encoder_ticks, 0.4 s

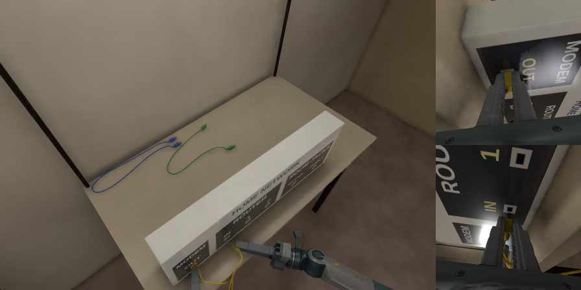R joints 24 2 -18 58 -56 23 -27, 798 -19 50, 81 58 0, 0 0 -100, 12. L joints 30 14 -24 48 -38 33 -32, 828 149 50, 81 -59 0, 0 0 100, 12. Torso joints 825. Base. Camera 611 242 997, 47 -41 -78, -66 -75 0
2315,2072,1840,2705,1414,2313,1742,12,2389,2209,1775,2595,1621,2420,1682,12,825,0,0,2048

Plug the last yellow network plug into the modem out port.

2316,2071,1841,2704,1414,2314,1741,0,2386,2209,1776,2602,1621,2412,1682,0,825,0,0,2048
